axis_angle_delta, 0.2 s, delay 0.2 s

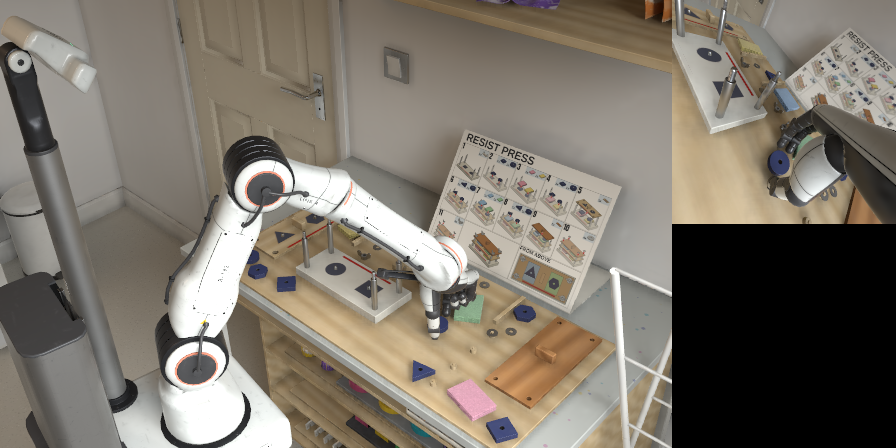R 603 -46 30, 0 0 -100, 78 63 0, 55, tips 22 28 176, 34 105 178, 9 105 178, -14 57 94, -30 56 84. Base. Camera -289 -1033 1185, 45 69 -56, 82 -58 -5

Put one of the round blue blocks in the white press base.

position: -0.1 0.0 0.0; rotation: -0.97 0.13 0.20 0.1; gripper: 5.2; thumb: 0.0 0.2 0.1; index: 0.0 -0.3 0.0; middle: 0.0 -0.3 0.0; ring: 0.0 0.0 0.0; little: 0.0 0.0 0.0
base: 0.0 0.0 0.0
